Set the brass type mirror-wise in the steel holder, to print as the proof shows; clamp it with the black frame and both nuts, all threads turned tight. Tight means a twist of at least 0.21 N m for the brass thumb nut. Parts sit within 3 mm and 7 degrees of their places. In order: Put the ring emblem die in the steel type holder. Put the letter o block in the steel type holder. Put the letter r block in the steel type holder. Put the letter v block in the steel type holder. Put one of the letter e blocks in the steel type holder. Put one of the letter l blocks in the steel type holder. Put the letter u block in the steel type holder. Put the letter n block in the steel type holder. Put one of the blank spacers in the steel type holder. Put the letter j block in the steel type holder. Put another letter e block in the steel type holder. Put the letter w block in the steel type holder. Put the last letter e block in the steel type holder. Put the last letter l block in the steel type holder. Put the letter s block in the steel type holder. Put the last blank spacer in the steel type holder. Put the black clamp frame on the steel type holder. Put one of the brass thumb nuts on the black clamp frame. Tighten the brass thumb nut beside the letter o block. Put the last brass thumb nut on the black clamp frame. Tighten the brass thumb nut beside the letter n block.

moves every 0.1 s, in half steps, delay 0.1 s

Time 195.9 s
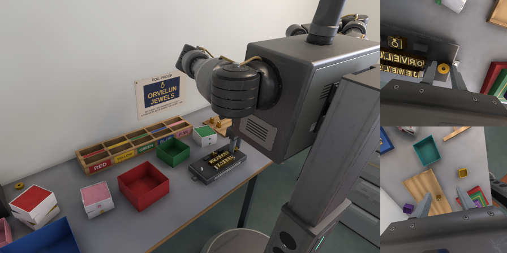C534 R626634538500600500550500414060e682548526 L557670456500600500561500579034e503574461

L500500500500370500500
L500500500501370501500
L501500499501368501500e500504500
L499500499500368500500e503500500
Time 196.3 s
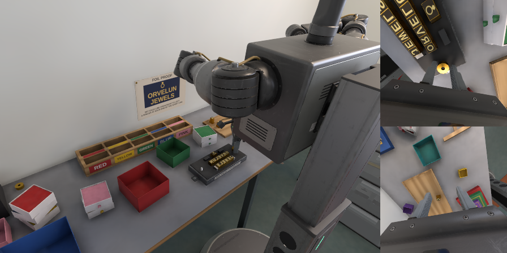C534 R626634538500600500550500414060e682548526 L557670456500600500490500600034e502577460

L499500499500368500500
L500500500500372500500e497500500
L500500500500370500500e503490503
L500498500500370500500
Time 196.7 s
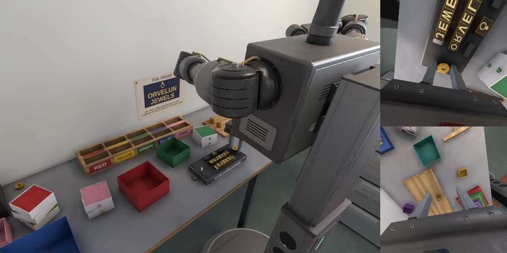C534 R626634538500600500550500414060e682548526 L557670456500600500418500557034e502578460

L501500499500370500500e500502500
R500500500 L500500500500368500500e501496501
L500500500500370500500
L499500499500370500500
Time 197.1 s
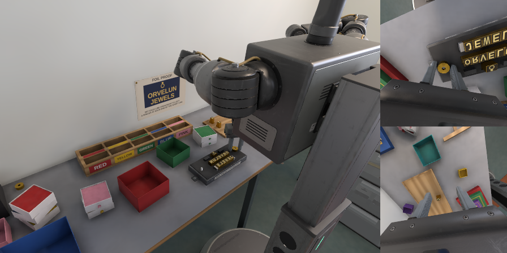C534 R626634538500600500550500414060e682548526 L557670456500600500403500474034e502577460

L500500497500370500500e501496501
L500500500500370500500
L500498500500368500500e503500500
L500500500500368500500e500502500
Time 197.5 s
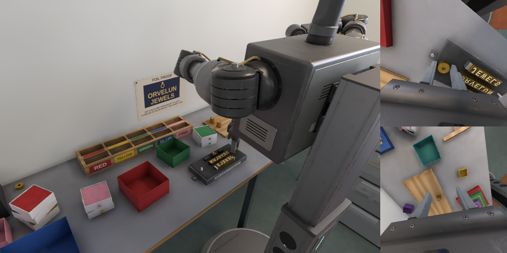C534 R626634538500600500550500414060e682548526 L557670456500600500457500410034e502577460

L499500501500370500500e503490503
L500500500500370500500
L500500500500372500500e497510497
L500500497499388499500e501494501
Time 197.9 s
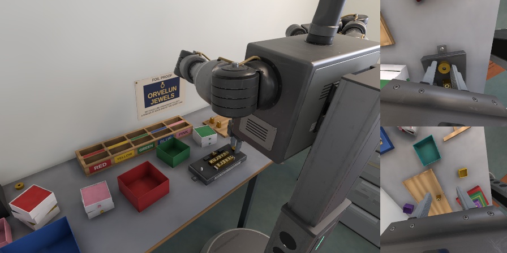C534 R626634538500600500550500414060e682548526 L557670456500600500550500413034e502578460

L499500499500408500488
L500498500500444500500
L500500500
L499500501500494500500
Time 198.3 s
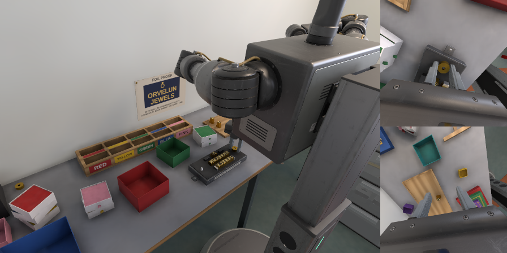C534 R626634538500600500550500414060e682548526 L557670455500600500582500442027e502577461

L499500501500502500500
L499500501500522500493e503488503
L499500501500548500504
L499500501500584500500
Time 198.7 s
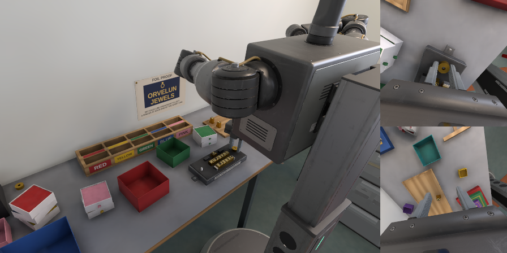C534 R626634538500600500550500414060e682548526 L557670455500600500577500436027e502577461

L499500501500610500500
L499500501500626500500
L500500500500630500500e501496501
L500500500500630500500
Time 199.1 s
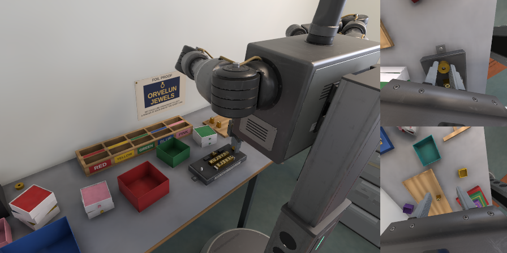C534 R626634538500600500550500414060e682548526 L557671455500600500517500401027e503574461

L500500500500632500500
L500500500500632500500e500500500
L500500500500632500500e499504499
L500500500500632500500
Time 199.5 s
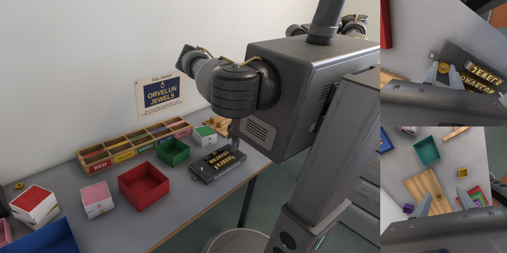C534 R626634538500600500550500414060e682548526 L557671456500600500428500431027e503573461

L500500500500630500500e500502500
L500500500500630500500e499506499
L500500500500630500500
L500500500500630500500e501496501
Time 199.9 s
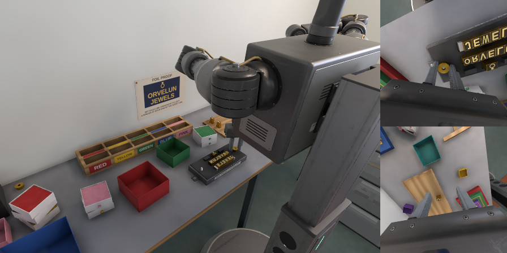C534 R626634539500600500550500414060e682548526 L557671456500600500400500510027e504573461

L500500500500632500500e500502500
L497500500500632500500
L497500500500632500500
L497500500500630500500e499504499
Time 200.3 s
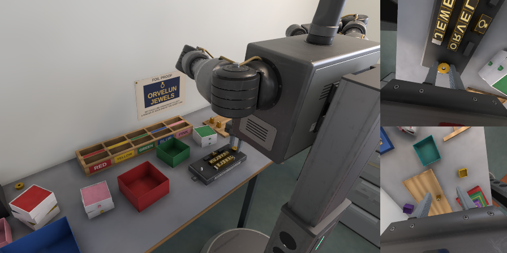C534 R626634538500600500550500414060e682548526 L557671455500600500443500582027e504572462

L497500500500630500500
L497500500500630500500
L499500501500632500500e499506499
L499500501500632500500
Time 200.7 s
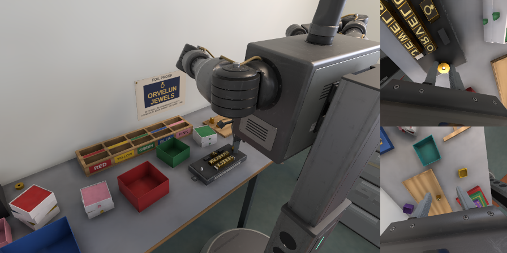C534 R626634538500600500550500414060e682548526 L557671455500600500515500599027e504572462

L499500501500630500500
L499500501500614500500
L499500501500588500500
L499500501500556500500
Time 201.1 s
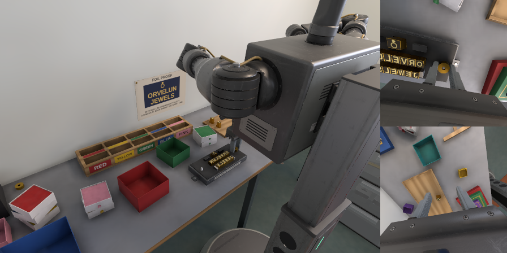C534 R626634538500600500550500414060e682548526 L557671455500600500585500553027e505571462

hold
hold
hold
L499500501500500500510
L499500501500500500507
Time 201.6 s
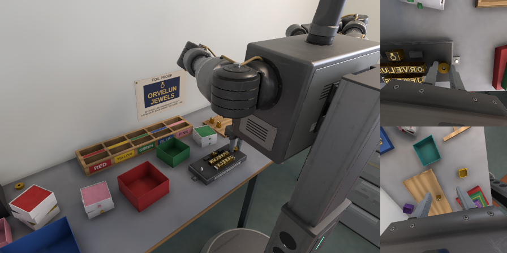C534 R626634538500600500550500414060e682548526 L557671455500600500590500543027e505571462

hold
hold
L500500500500488500500
L500500500500464500500
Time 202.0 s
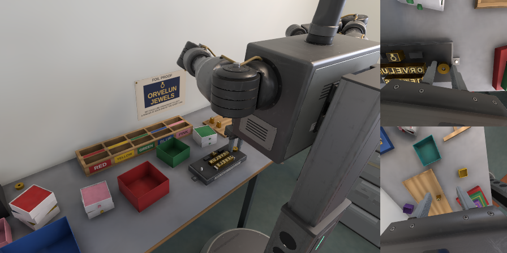C534 R626634539500600500550500414060e682548526 L557671456500600500591500542034e505570462

L501500499500434500500
L500500497500404500500
L499500499500382500500
L500500500500372500500
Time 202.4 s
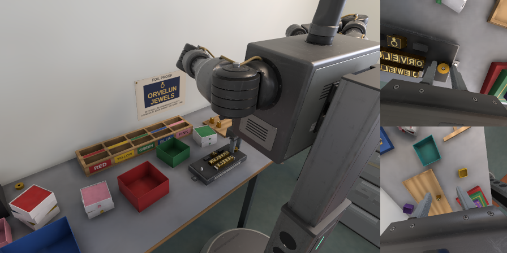C534 R626634538500600500550500414060e682548526 L557671456500600499568501574034e504573462

L500500500501370501500
L500498500501370501500
L500500500500370500500e496514496
L500500500500370500500e499494501
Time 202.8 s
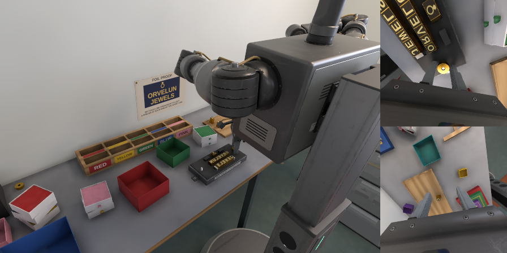C534 R626634538500600500550500414060e682548526 L557671456500600500478500598034e502578460

L500500500500372500500
L500498500500370500500
L500500500500368500500e503500500
L499500499501368501500e504490504
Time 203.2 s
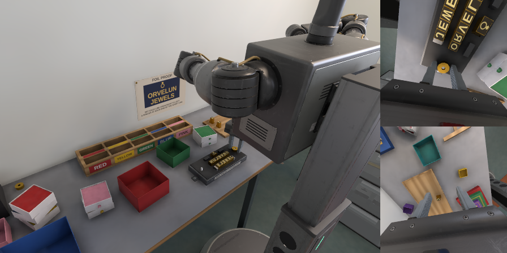C534 R626634539500600500550500414060e682548526 L557671456500600500418500557034e502578460

L500500500501372501500
L501500499500370500500e501496501
L500500500500370500500e501494501
L499500499500370500500
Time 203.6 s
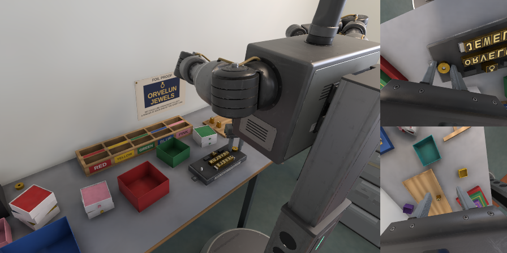C534 R626634538500600500550500414060e682548526 L557671456500600500404500473034e502578460

L499500499500370500500e497508497
L500500500500370500500e501496501
L500500500500370500500
L500500500500368500500e497510497
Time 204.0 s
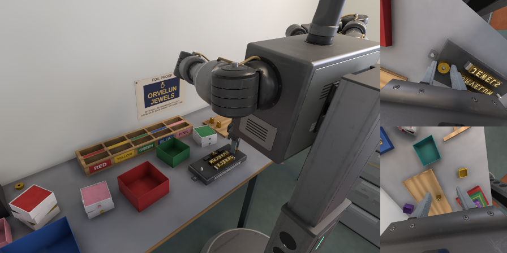C534 R626634538500600500550500414060e682548526 L557671456500600500467500405034e502578460

L500500500500370500500e501496501
L500500500500368500500e503492503
L500500500500376500500
L500498500500396500500
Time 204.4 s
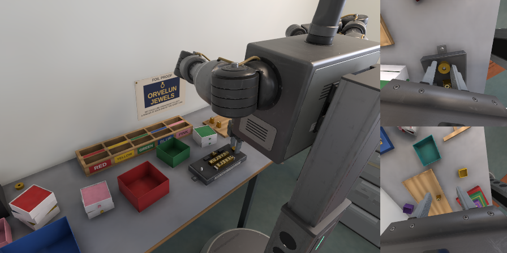C534 R626634538500600500550500414060e682548526 L557671456500600500541500409034e502577460

L499500499500426500487
L499500499500462500500
L499500499500486500500
hold
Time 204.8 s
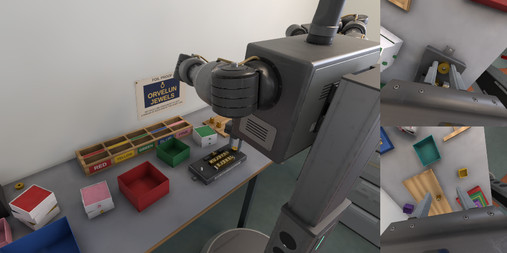C534 R626634538500600500550500414060e682548526 L557671455500600500582500443027e501580460

L499500501500510500500e503490503
L499500501500536500493
L499500501500566500504
L499500501500598500500
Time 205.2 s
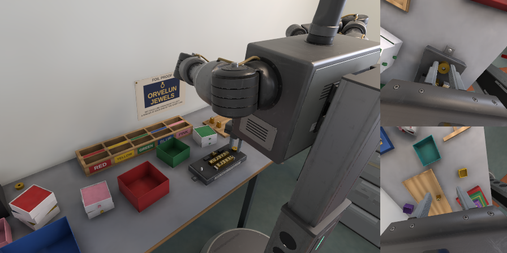C534 R626634538500600500550500414060e682548526 L557671455500600500578500437027e502579460

L499500501500620500500
L499500501500630500500e510476507
L499500501500632500500
L499500501500634500500
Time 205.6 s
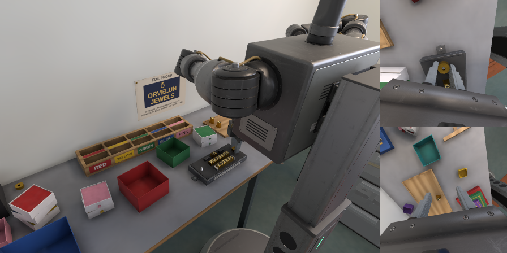C534 R626634538500600500550500414060e682548526 L557671455500600500507500400027e503575461

L499500501500634500500e501494501
L499500501500632500500
L499500501500632500500
L499500501500632500500e499506499
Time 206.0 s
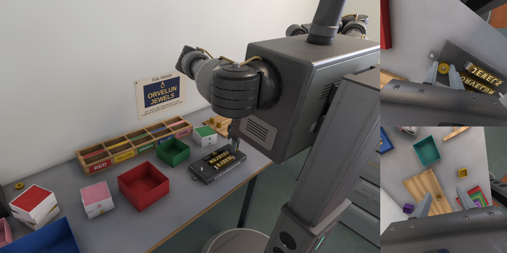C534 R626634538500600500550500414060e682548526 L557671455500600500429500430027e504573462

L499500501500634500500
L499500501501634499500
L499500501501630499500e499504499
L499500501501632499500
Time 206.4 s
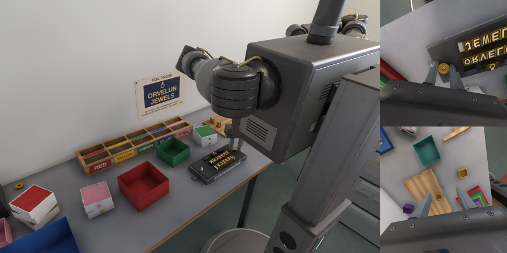C534 R626634538500600500550500414060e682548526 L557671455500600499400500499027e504573462

L499500501500632500500
L499500501500630500500e500500500
L499500501500630500500e496504499
L499500501500630500500
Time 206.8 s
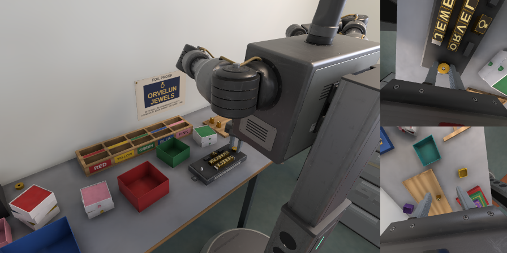C534 R626634538500600500550500414060e682548526 L557671455500600500435500576027e504573462

L499500501500632500500e500500500
L499500501500630500500e496504499
L499500501500630500500
L500500500500632500500e501496501
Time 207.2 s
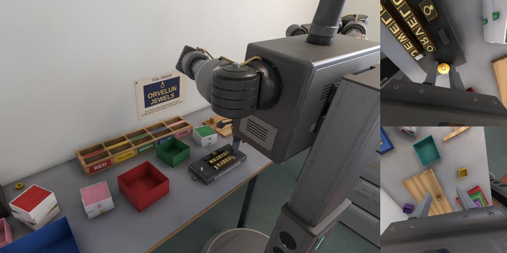C534 R626634538500600500550500414060e682548526 L557671455500600500515500599027e504574461

L499500501500624500500e496504499
L499500501500604500500
L499500501500574500500
L499500501500540500500
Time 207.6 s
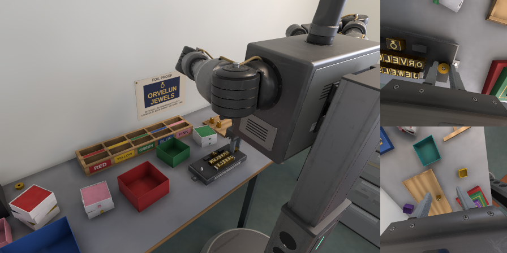C534 R626634538500600500550500414060e682548526 L557671455500600500581500558027e504574461

L499500501500514500500
hold
hold
L499500501500500500510
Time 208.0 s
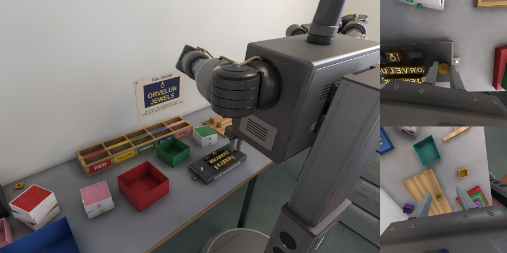C534 R626634538500600500550500414060e682548526 L557671455500600500591500542027e504573462

L499500501500500500507
hold
hold
L501500499500490500500
L500500497500466500500
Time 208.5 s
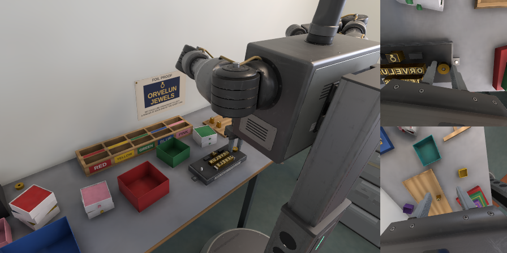C534 R626634539500600500550500414060e682548526 L557671456500600500591500542034e504573462

L501500499500436500500
L499500499500404500500
L500500500500384500500
L500500500500374500500
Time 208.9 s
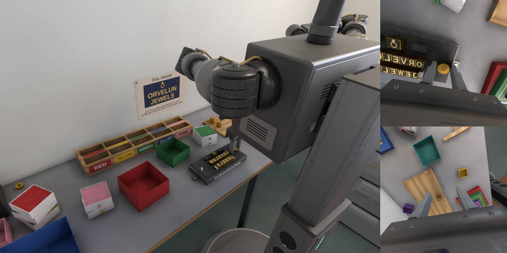C534 R626634538500600500550500414060e682548526 L557671456500600500562500579034e503576461

L501500499500370500500e496516496
L500498500500370500500e501496501
L500500500500374500500
L500500500500374500500
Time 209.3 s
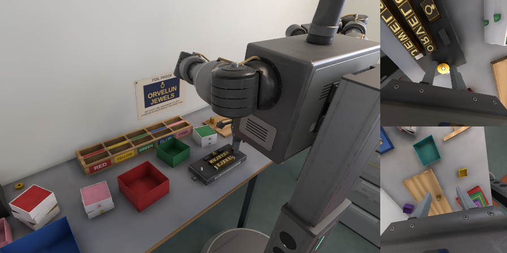C534 R626634538500600500550500414060e682548526 L557671456500600500481500598034e502578460

L499500499500372500500e503498500
L499500499501372501500
L500498500501372501500e504498501
L501500499500370500500e500502500
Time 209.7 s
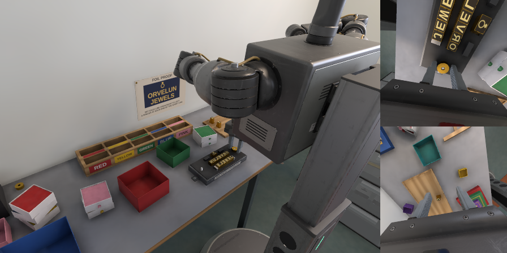C534 R626634538500600500550500414060e682548526 L557671455500600500414500552034e502578460

L500500500500372500500e503490503
L499500499500372500500
L500500500500372500500
L500500500500372500500e499496501
